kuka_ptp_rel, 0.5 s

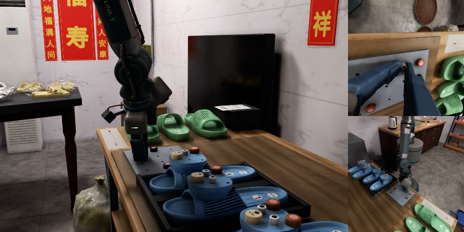R joints -59 55 100 61 14 -4, 306 563 31, -3 36 -93, -7 93 36, 13. Torso joints 264. Camera 489 -287 322, -11 97 -22, 99 11 0

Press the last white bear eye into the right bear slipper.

PTP_REL {A1 0.06, A2 0.09, A3 0.02, A4 -0.31, A5 0.06, A6 0.25}
